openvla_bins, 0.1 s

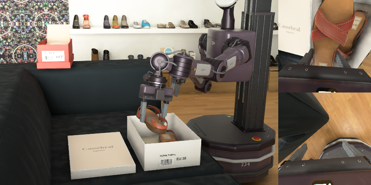R 198 11 1969, -23 97 6, 32 2 95, 110. L 48 97 1231, -12 99 9, 94 9 33, 67. Camera 537, 1 -97 -25

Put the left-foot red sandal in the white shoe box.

128 128 128 128 128 128 255 128 132 129 128 129 129 131
